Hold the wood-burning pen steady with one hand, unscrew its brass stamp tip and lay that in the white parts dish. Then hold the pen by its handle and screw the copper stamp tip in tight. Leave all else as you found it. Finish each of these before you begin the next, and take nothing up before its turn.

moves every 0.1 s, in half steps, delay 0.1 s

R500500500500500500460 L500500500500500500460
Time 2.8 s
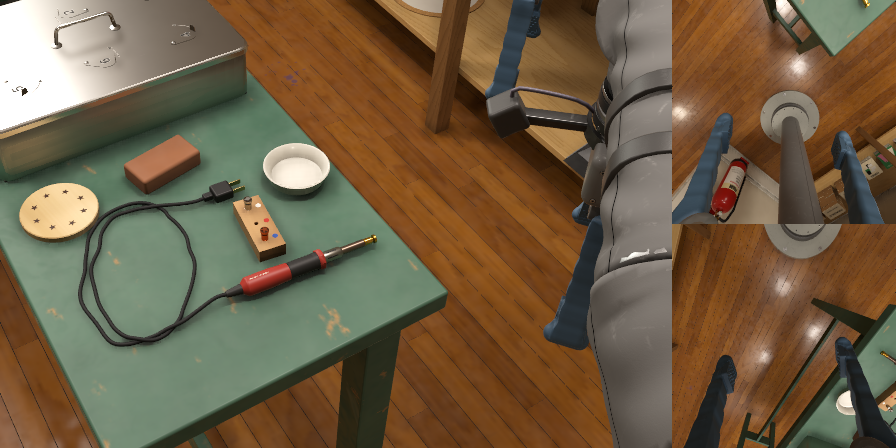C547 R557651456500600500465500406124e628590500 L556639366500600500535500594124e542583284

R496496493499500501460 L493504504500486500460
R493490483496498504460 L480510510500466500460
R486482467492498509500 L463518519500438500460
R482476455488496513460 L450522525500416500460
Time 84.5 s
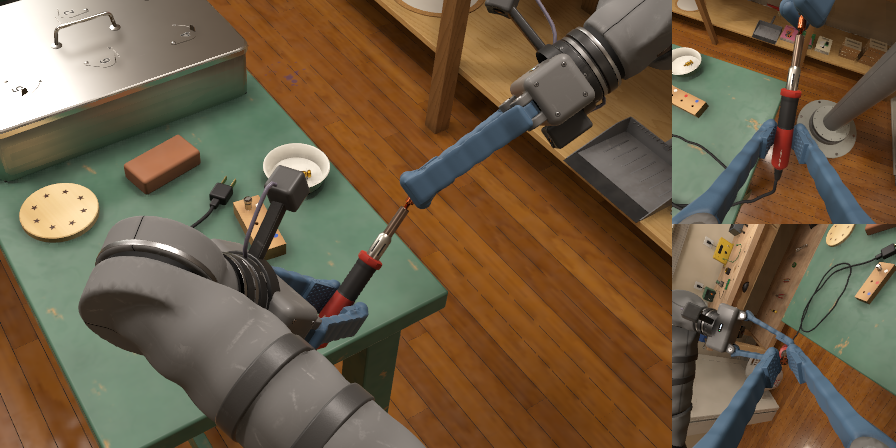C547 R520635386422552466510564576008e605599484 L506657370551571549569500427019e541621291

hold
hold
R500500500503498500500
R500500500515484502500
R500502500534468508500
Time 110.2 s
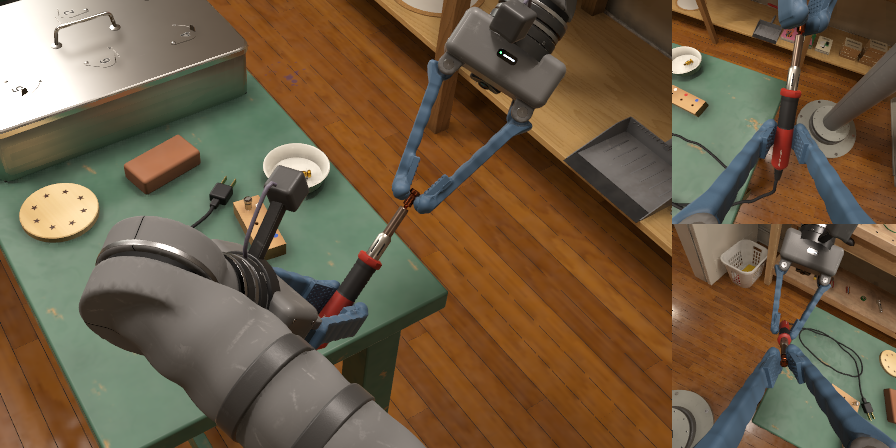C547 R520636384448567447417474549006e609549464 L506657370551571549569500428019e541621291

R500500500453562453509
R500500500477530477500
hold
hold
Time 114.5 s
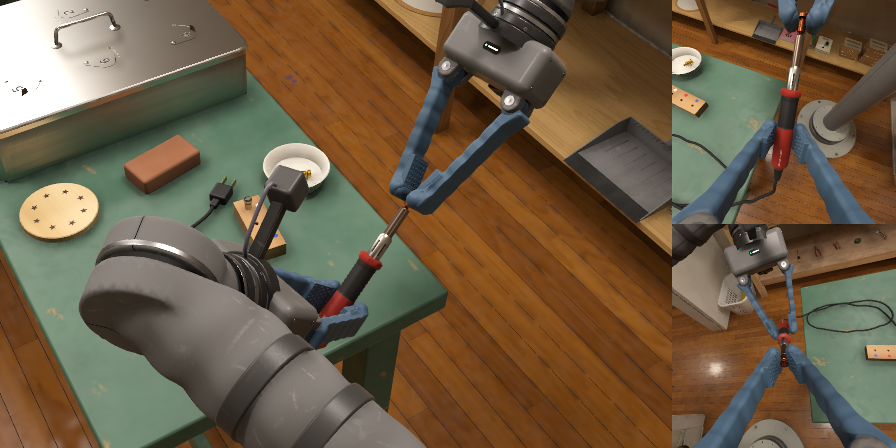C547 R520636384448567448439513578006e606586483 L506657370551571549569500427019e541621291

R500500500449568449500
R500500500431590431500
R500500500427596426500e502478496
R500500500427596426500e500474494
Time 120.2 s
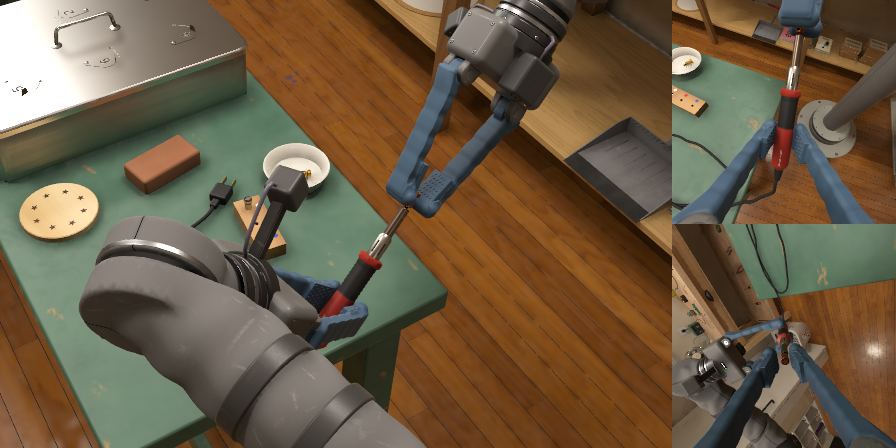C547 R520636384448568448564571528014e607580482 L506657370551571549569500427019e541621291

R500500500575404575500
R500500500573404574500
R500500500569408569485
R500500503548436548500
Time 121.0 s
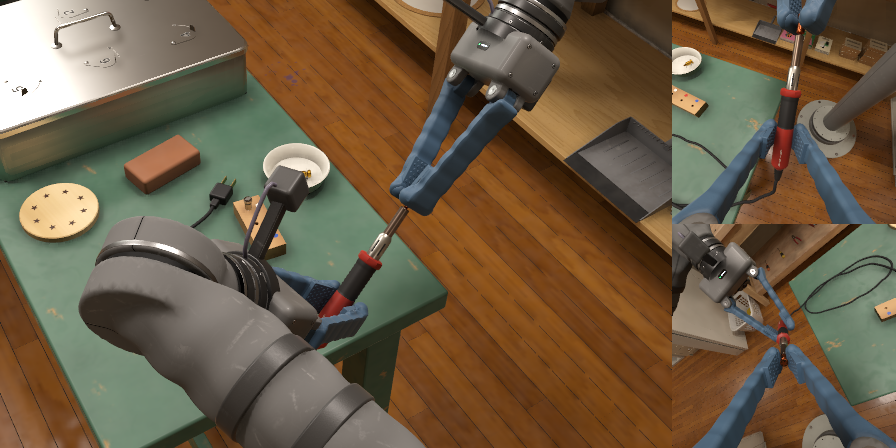C547 R520636384448568448471543585006e606585483 L506657370551571549569500427019e541621291

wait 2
R500500500475534474500
R500500500449568449500e503482497
R500500500431590431500e502476496
R500500500427596426500
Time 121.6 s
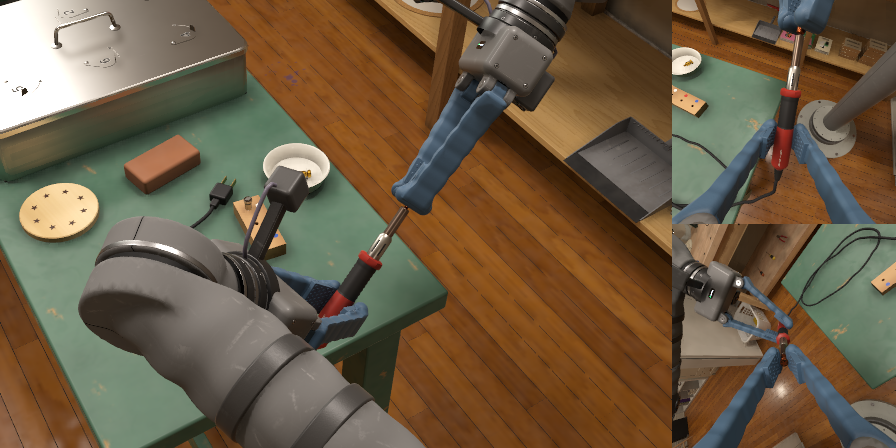C547 R520636384448567448511566574006e606583483 L506657370551571549569500427019e541621291

R500500500427596426500
R500500500427596426500
R500500500427596426500
R500500500427598426500e502474493
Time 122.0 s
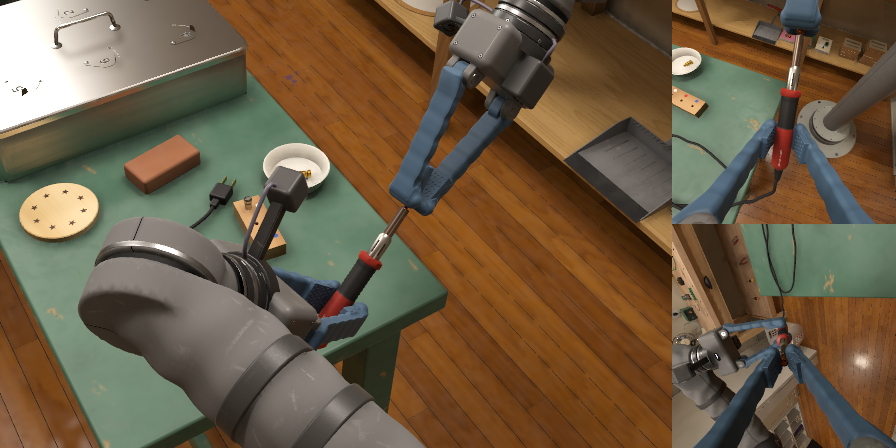C547 R520636384448567448573567514006e607580482 L506657370551571549569500427019e541621291

R500500500427598426500e502470490
R500500500425596425500e502468490
R500500500425596425500e502470490
R500500500427596426500
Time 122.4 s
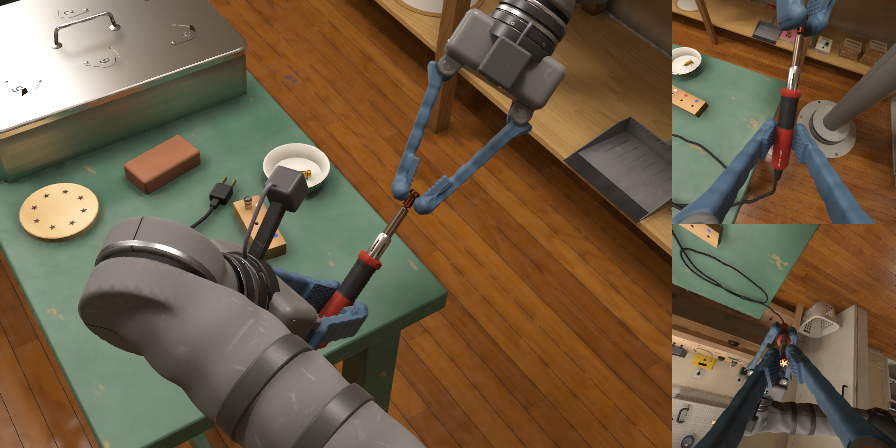C547 R520636384448568448580518443006e607575480 L506657370551571549569500427019e541621291

R500500500427596426500
R500500500427596426500
R500500500427596426500e504462483
R500498500427598426500
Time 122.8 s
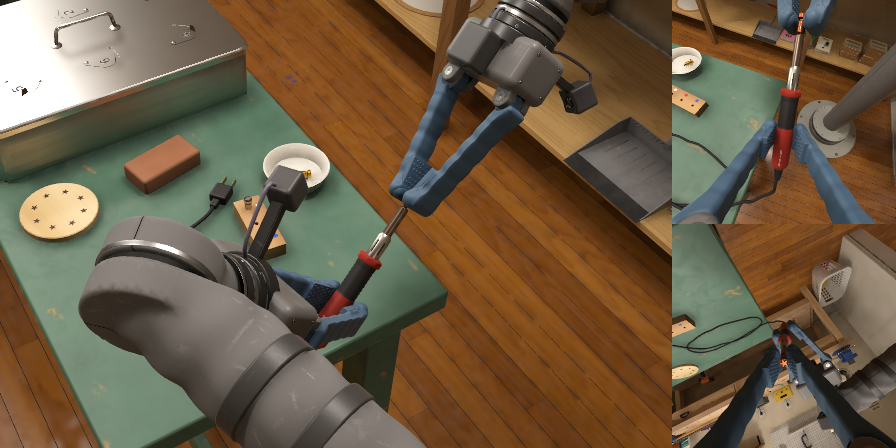C547 R520637384448568448528456415006e607569478 L506657371551571549569500428019e541621291

R500498500427598426500
R499500501427598426500
R499500501427596426500e505450469
R500500500427596426500
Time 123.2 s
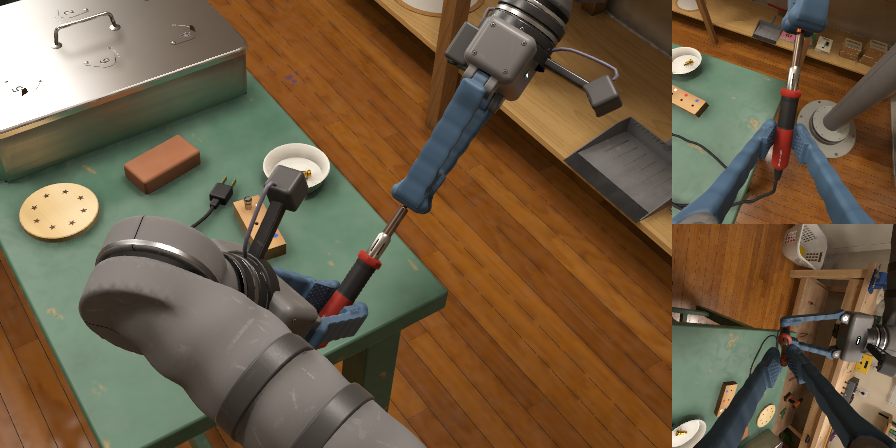C547 R520636384448568448463427443006e608563475 L506657371551571549569500428019e541621291

R500500500427596426500
R500500500427598426500
R499500501427598426500
R499500501427596426500
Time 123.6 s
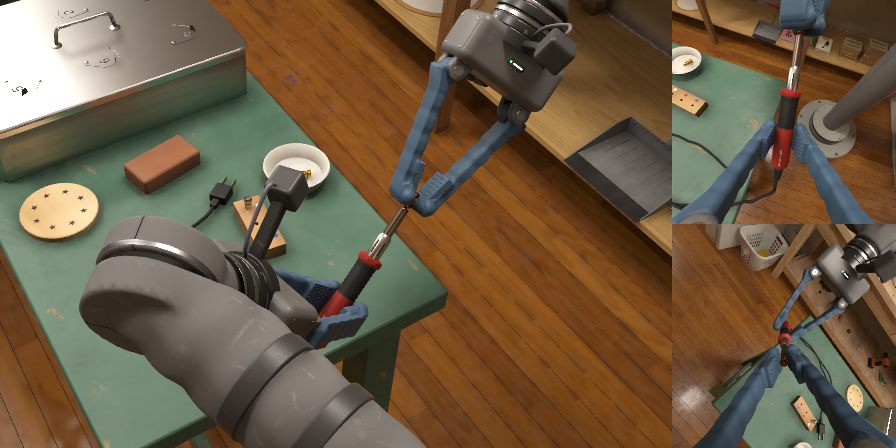C547 R520636384448567447417447514006e609554468 L506657370551571549569500427019e541621291

R500500503427596426500
R500500503431590431510
R500500500453564453508
R500500500477532477500
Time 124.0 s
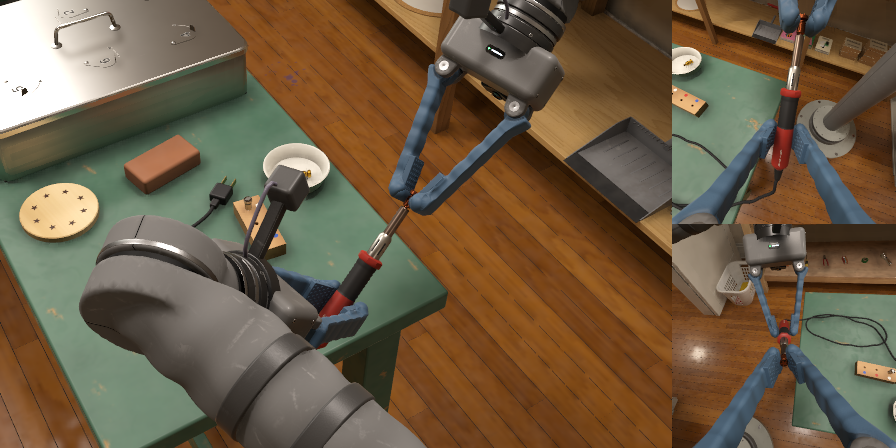C547 R520636384448567447431504572006e609549463 L506657371551571549569500427019e541621291

hold
hold
hold
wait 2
R500500500527466524500
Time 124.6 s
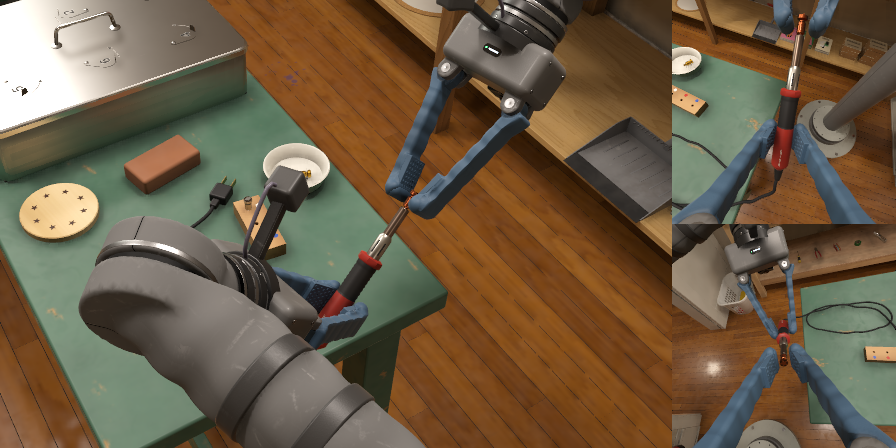C547 R520636384448567448438511577014e610547461 L506657370551571549569500427019e541621291

R500500500553432551500
R500500500569410569500
R500500500573404574500
R500500500573404574500
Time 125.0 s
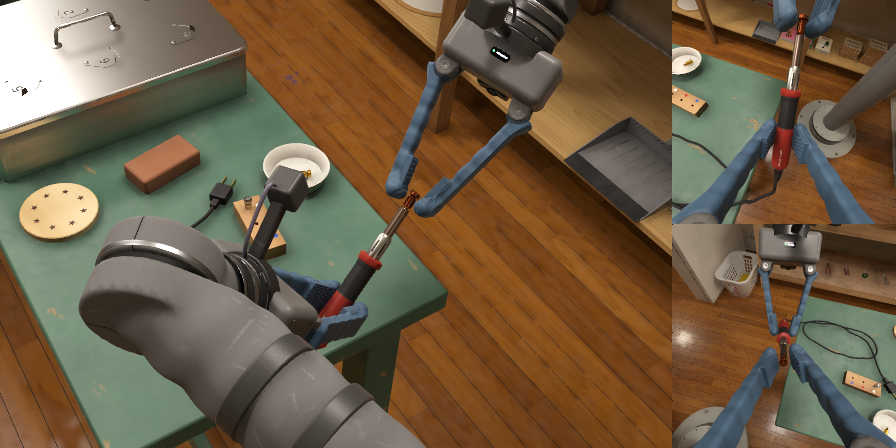C547 R520636384448568448418476551014e609549463 L506657370551571549569500427019e541621291

R500500500573404574500e496544541
R500500500573404574500e495550542
R500500500573404574500
R499500501573404574500
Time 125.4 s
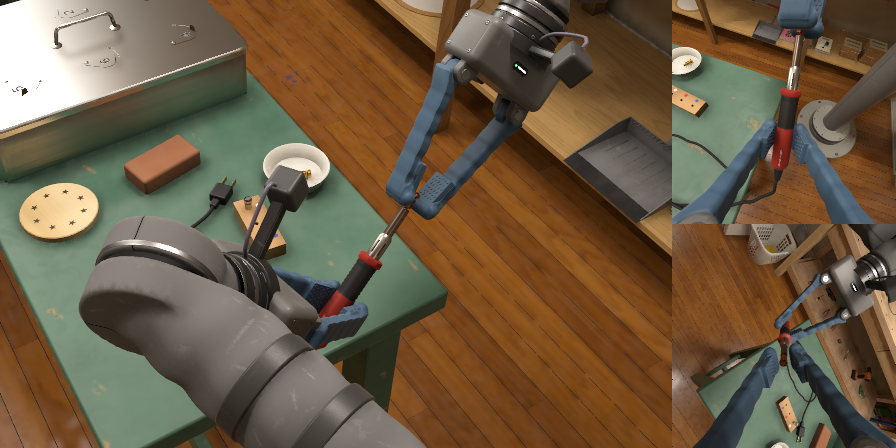C547 R520636384448568448437428469014e608558472 L506657370551571549569500427019e541621291

R499500501573406574500
R500500500573406574500
R500500500575404573500
R500500500575404573500e496536517
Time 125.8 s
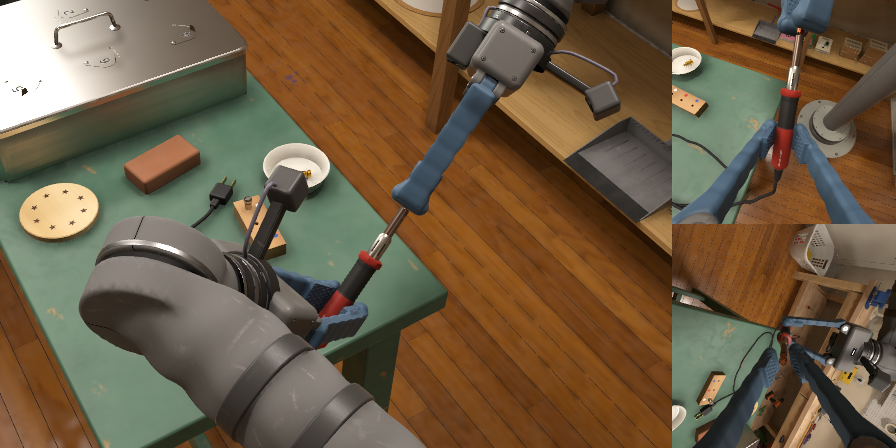C547 R520636384447567448505442419014e608568477 L506657370551571549569500427019e541621291

R500500500575404573500e496532514
R500500500573404574500e498530513
R500500500573404574500e498530513
R500500500573404574500e498528510
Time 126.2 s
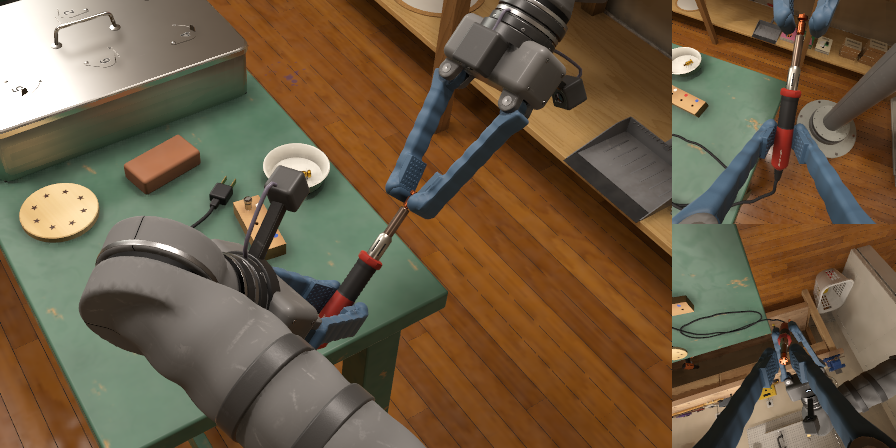C547 R520636384448568448570499428014e607574480 L506657370551571549569500427019e541621291

R500500500573404574500
R500502500575404573500
R500500500573404574500
R500500500575404575500e498520507
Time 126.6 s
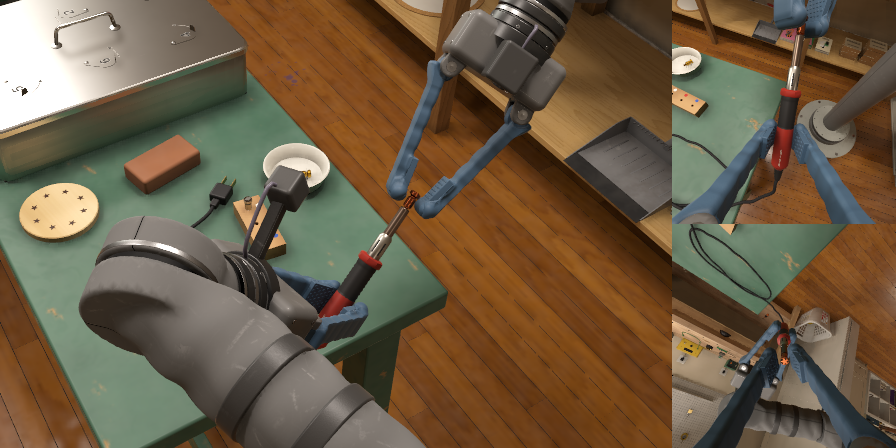C547 R520636384448568448584551482014e607578481 L506657370551571549569500427019e541621291

R500500500575404575500
R500498500575404575500
R500500500573404574500
R500500500573404574500
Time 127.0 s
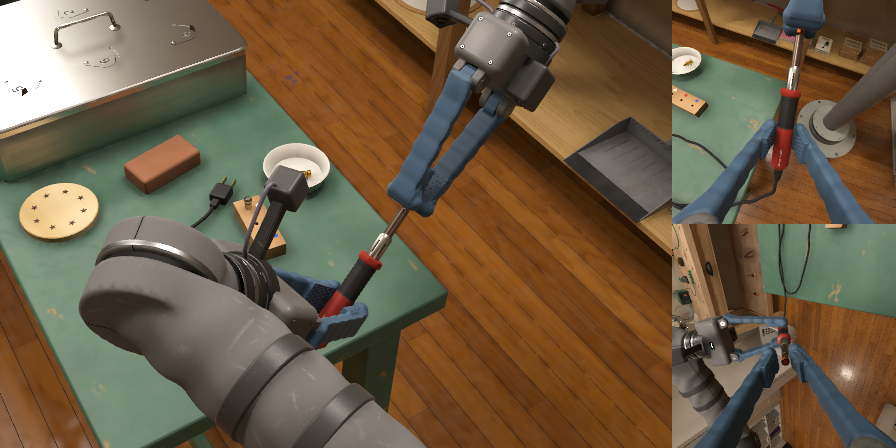C547 R520636384447567448533572561014e606583483 L506657370551571549569500427019e541621291

R500500500569410569485
R500500500548436548500
R500500500524468524500
hold
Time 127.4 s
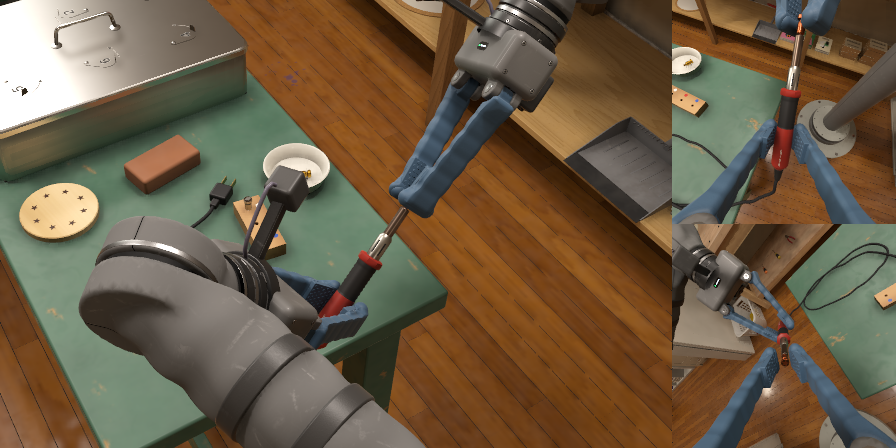C547 R520636384448567448473545585007e606586483 L506657370551571549569500427019e541621291

R500500500
hold
hold
R500500500475534474500e500486497
R500500500448568447500e502480496
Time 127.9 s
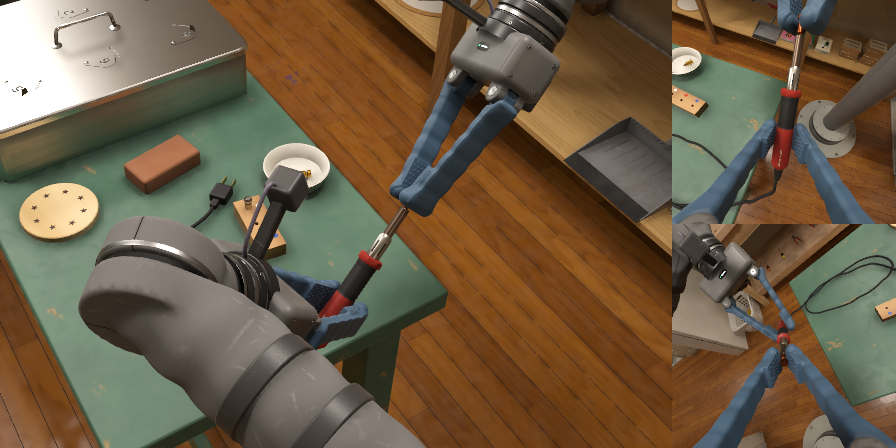C547 R520636384448567448471543585006e606586483 L506657370551571549569500427019e541621291

R500500500431590431500e502476496
R500500500428596428500
R500500500427596426500
R500500500427596426500
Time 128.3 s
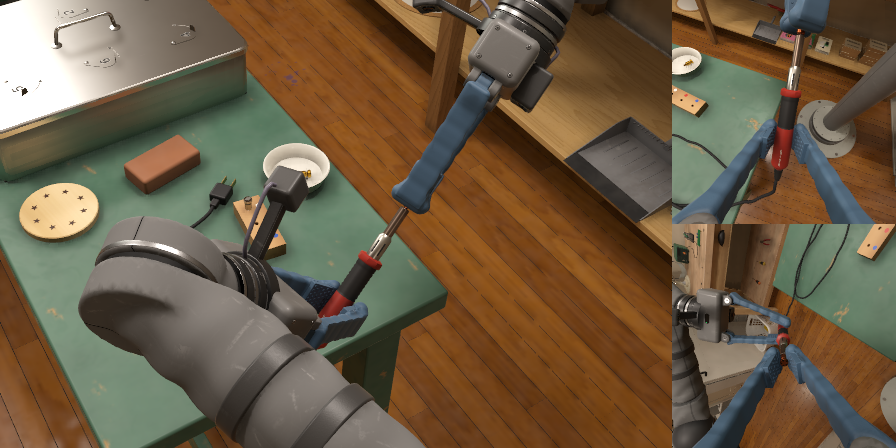C547 R520637384447567448538573556006e607582482 L506657370551571549569500427019e541621291

R500500500425596425500e502476493
R500500500427596426500
R500498500427596426500
R500500500427596426500
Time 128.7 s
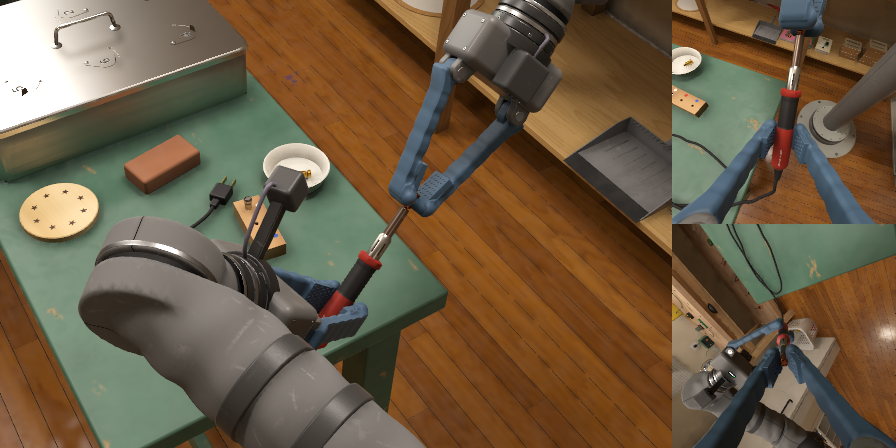C547 R520636384448567448581559495006e607579482 L506657370551571549569500427019e541621291

R500500500425596425500e502472490
R500500500425596425500
R500498500425596425500
R500500500427598426500
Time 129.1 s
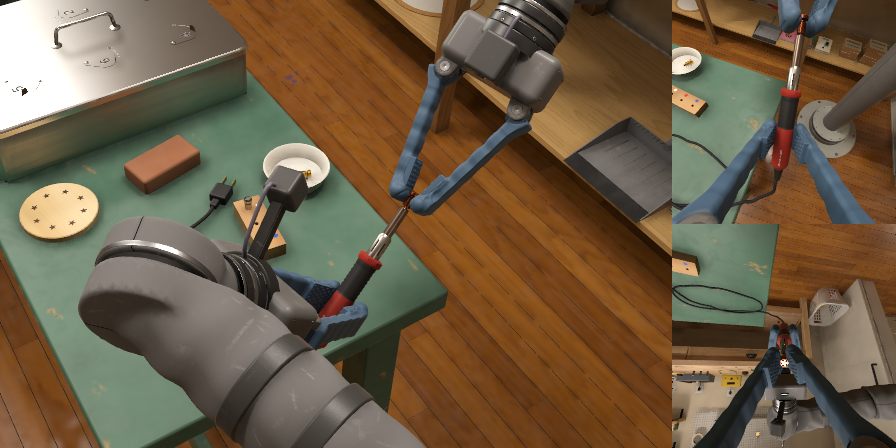C547 R520637384448568448572502431006e607574480 L506657370551571549569500427019e541621291

R499500501427598426500
R500500500427596426500e503460482
R500500500427596426500
R500500500427596426500
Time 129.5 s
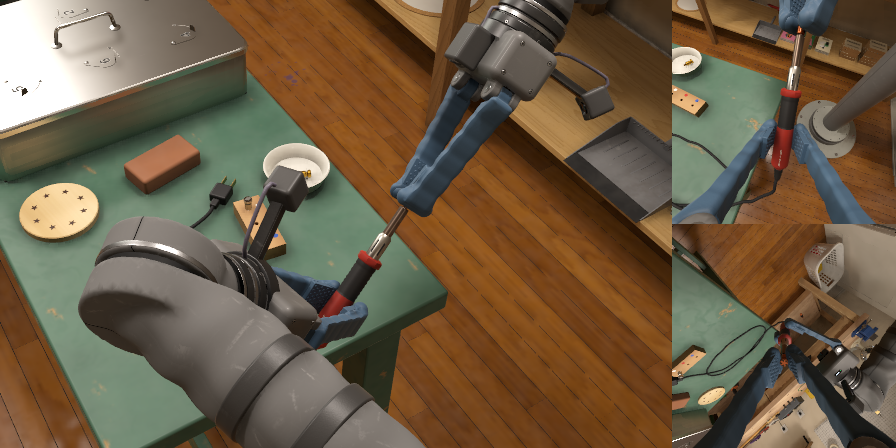C547 R520637384448568448500439421006e608566476 L506657371551571549569500428019e541621291

R500500500427598426500
R499500501427598426500e505446463
R500500500427596426500e505442458
R500500500427596426500
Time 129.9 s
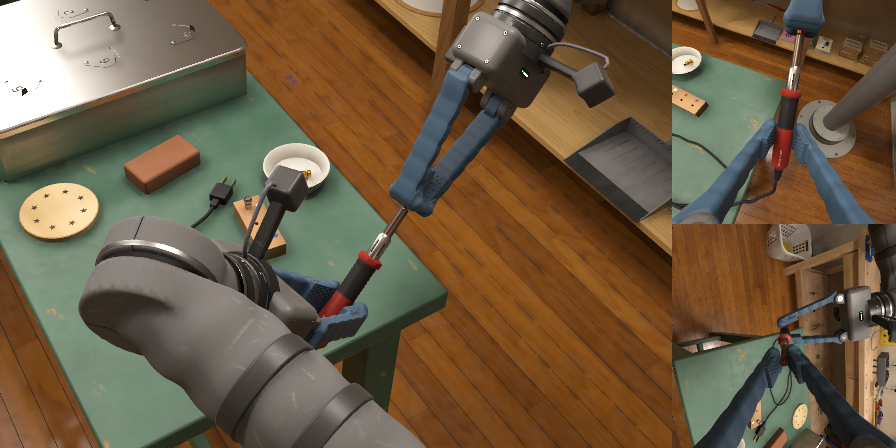C547 R520637384448568448433430476006e608557471 L506657370551571549569500428019e541621291

R499500501427596426500
R500500500427598426500
R499500501427598426500
R499500501431592431510
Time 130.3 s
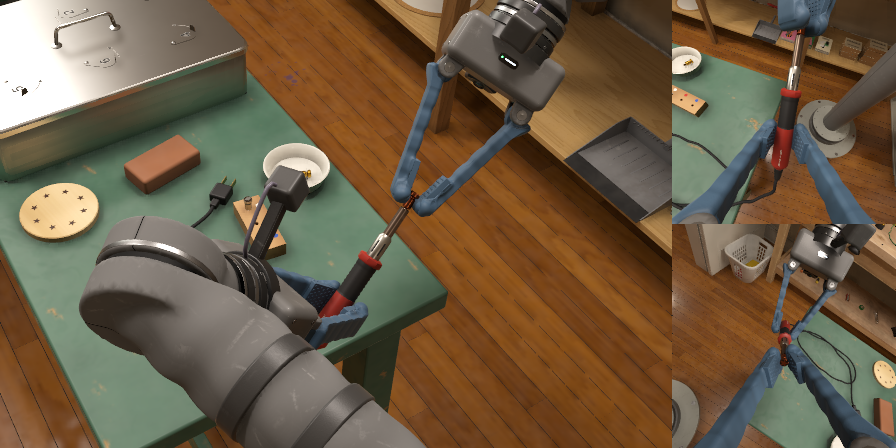C547 R520637384448568447415466540006e609551465 L506657370551571549569500427019e541621291

R499500501453562453508
R499500501477530477500
hold
hold
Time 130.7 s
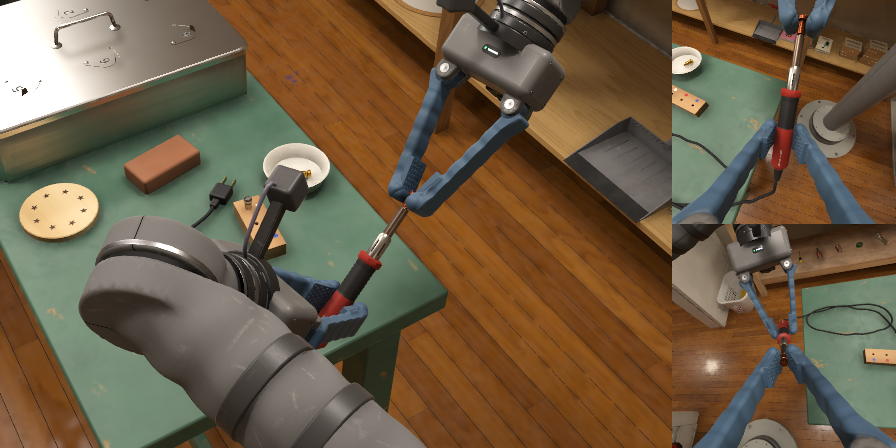C547 R520637384448567448437512577014e609547461 L506657370551571549569500427019e541621291

hold
hold
hold
R500500500527466527500
R501500499553432551500
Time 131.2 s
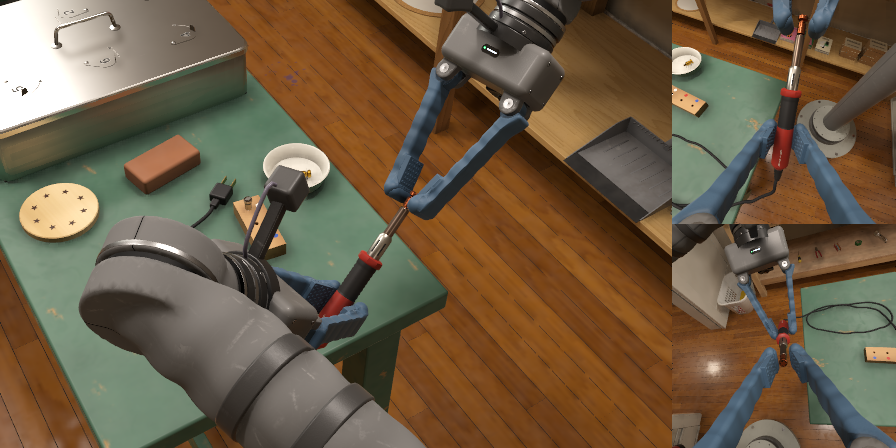C547 R520637384448567448437510577014e609547461 L506657370551571549569500427019e541621291

R503500500569410569500
R500500500572406572500
R500500500573404574500
R500500500573404574500e496542538
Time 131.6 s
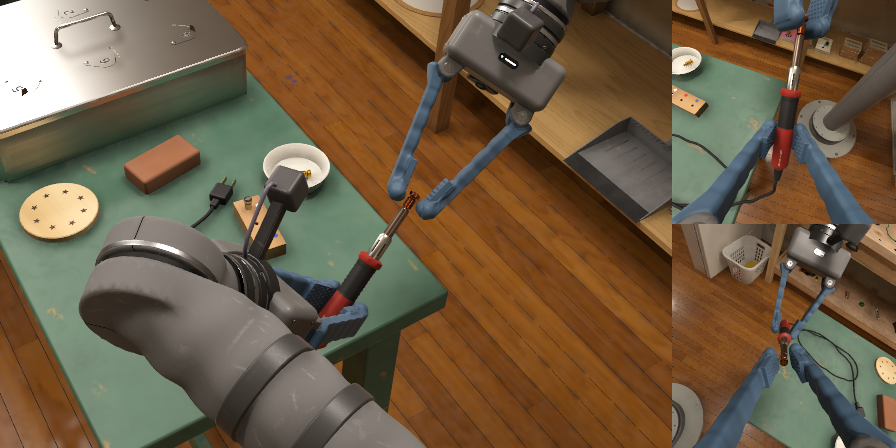C547 R520637384448567448415454526014e609550464 L506657370551571549569500427019e541621291

R500500500573404574500
R500500500573404574500
R499500501573406574500
R499500501573406574500
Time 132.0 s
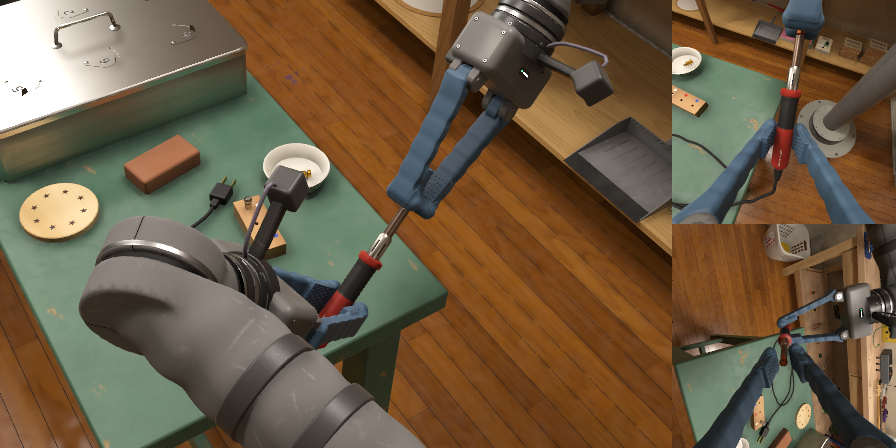C547 R520637384448568448460427445014e608561474 L506657370551571549569500427019e541621291

R500500500575404573500
R500500500575404573500e497540521
R500500500573404574500e497536518
R500500500573404574500e498534515
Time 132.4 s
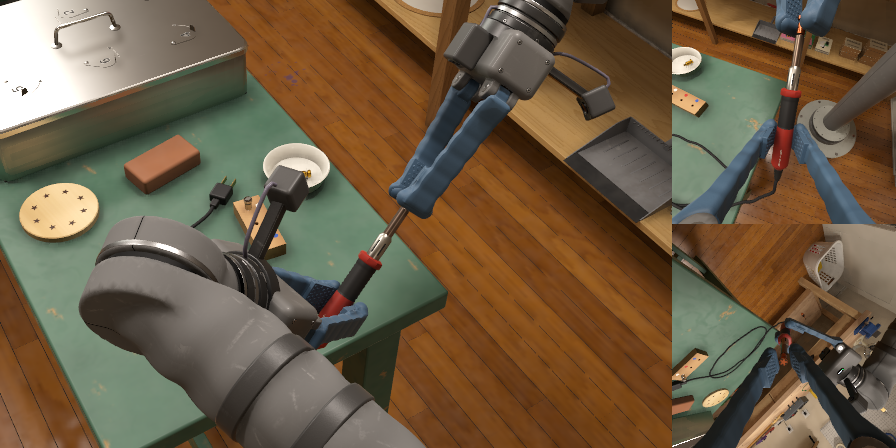C547 R520637384448568448524453415014e607568477 L506657370551571549569500427019e541621291

R500500500573404574500e498532515
R500500500573404574500
R500500500573404574500
R500500500575404575500
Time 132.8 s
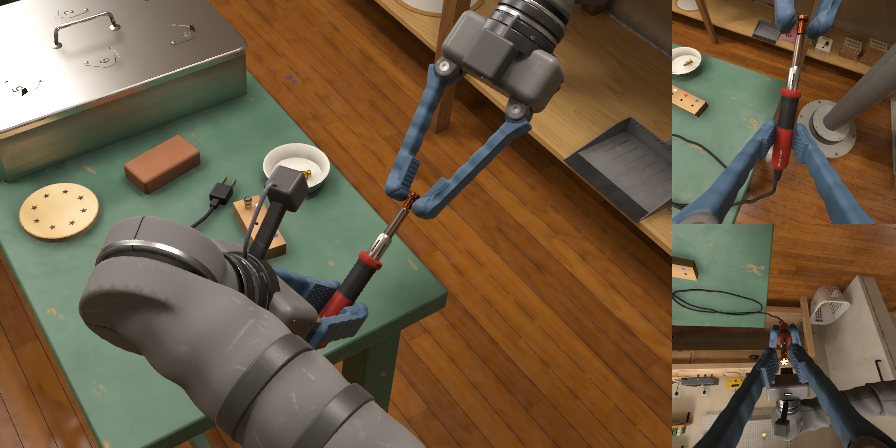C547 R520636384448567448582523447014e607575480 L506657370551571549569500427019e541621291

R500500500575404575500
R500500500575404575500e498520504
R500500500575404573500
R500500500575404573500
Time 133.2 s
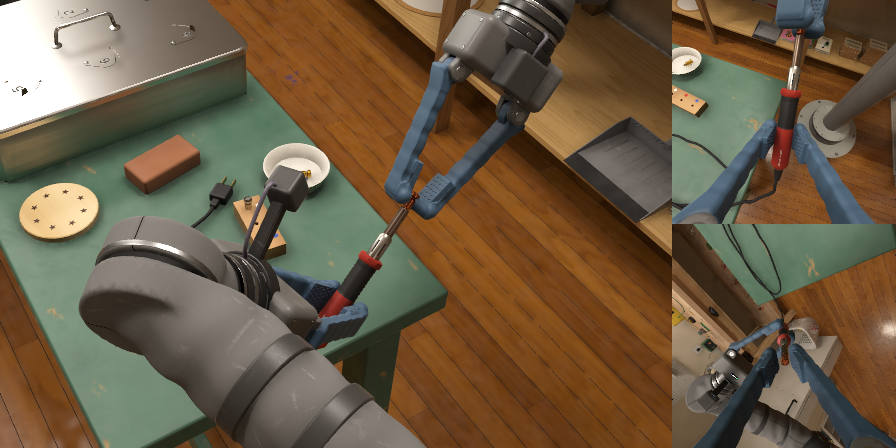C547 R520636384448567448570569520014e607580482 L506657370551571549569500427019e541621291

R500500500573404574500
R500500500573404574500
R500500500573404574500e498516504
R500500500571410571485e500510503
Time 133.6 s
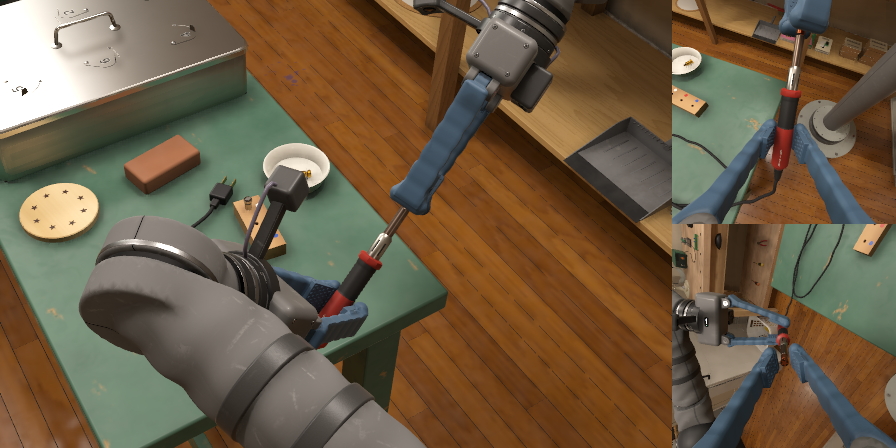C547 R520637384448568448506564577014e606584483 L506657370551571549569500427019e541621291

R500500500549438550500
R500500500524468524500
hold
hold
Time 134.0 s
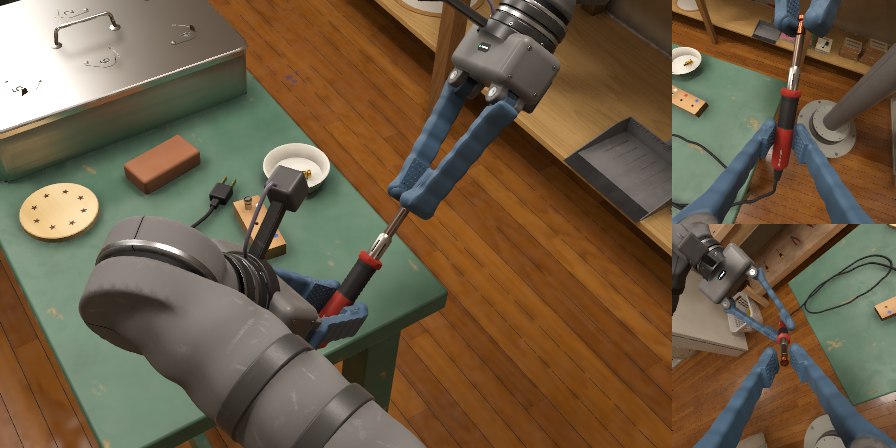C547 R520636384448568448471543585014e606585483 L506657370551571549569500427019e541621291

hold
hold
hold
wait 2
R500500500475534474500
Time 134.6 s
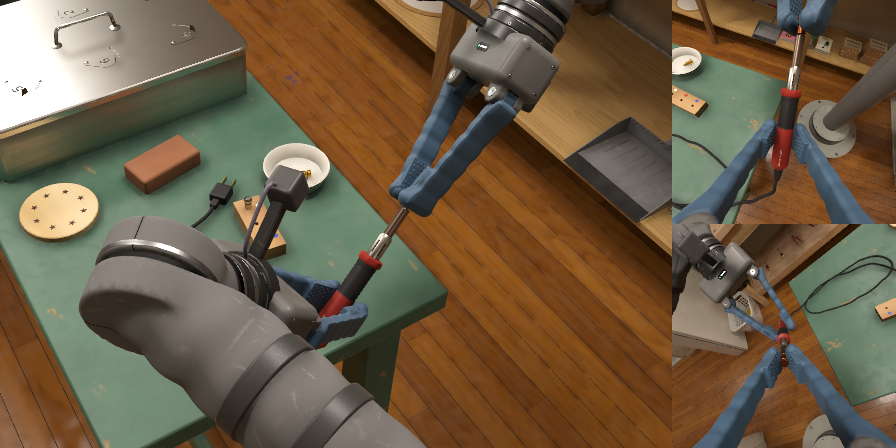C547 R520636384448568448471543585006e606585483 L506657370551571549569500427019e541621291

R500500500448568450500
R500500500431590431500
R500500500427596426500
R500500500427596426500e502474493
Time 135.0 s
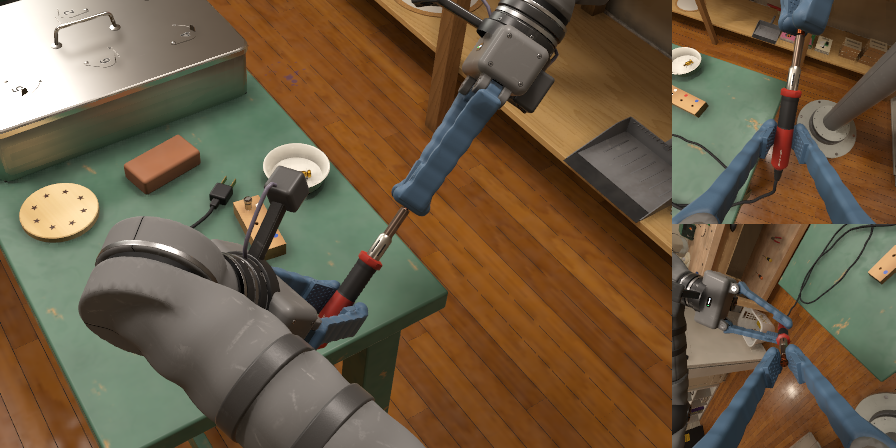C547 R520637384448567448511566574006e606584483 L506657370551571549569500427019e541621291

R500500500427596426500
R500500500427596426500
R500500500425598425500
R500500500427598426500
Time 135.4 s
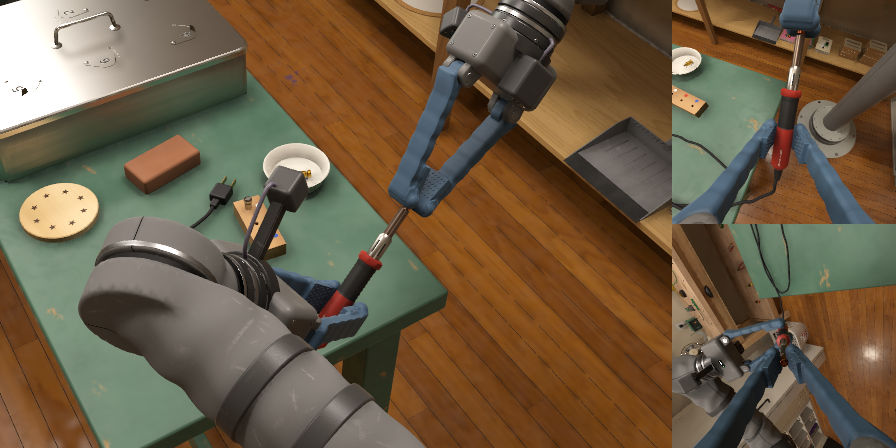C547 R520637384448567448577563504006e607579481 L506657370551571549569500427019e541621291

R500500500427596426500e502472490
R500500500425596427500e502470490
R500500500425596427500e504468489
R500498500427596426500e502470487
